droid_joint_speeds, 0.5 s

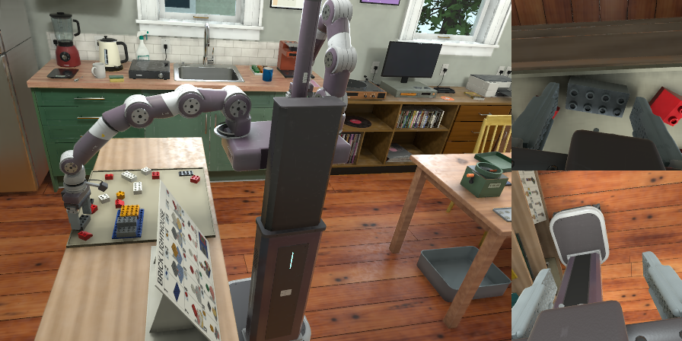R joints -4 -4 21 130 0 33 3, 303 -171 303, 0 0 -100, 0 -100 0, 94. L joints 95 85 2 47 0 46 -23, 18 729 35, 0 1 -100, 95 -31 0, 78. Torso joints 869. Base. Camera -1125 496 866, 82 -28 -50, -28 -96 8

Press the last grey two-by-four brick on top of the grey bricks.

[0.00, 0.00, 0.00, 0.00, 0.00, 0.00, 0.00, 0.00, 0.00, 0.06, -0.01, -0.06, 0.00, 0.01, 0.01, 0.17, 0.000, 0.000, 0.000, 0.000]
